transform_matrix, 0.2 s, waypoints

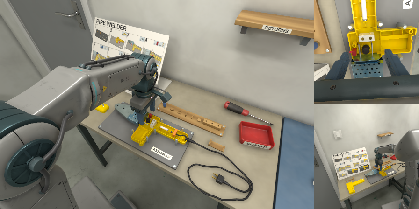R 459 120 59, 0 0 -100, -98 -20 0, 66. Camera 192 -193 567, 49 46 -74, 67 -74 -3
matrix: 0.205 -0.979 -0.003 0.459 -0.979 -0.205 -0.002 0.120 0.001 0.004 -1.000 0.059; gripper: 0.066

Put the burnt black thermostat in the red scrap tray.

matrix: 0.205 -0.979 -0.003 0.460 -0.979 -0.205 -0.002 0.120 0.001 0.003 -1.000 0.054; gripper: 0.030
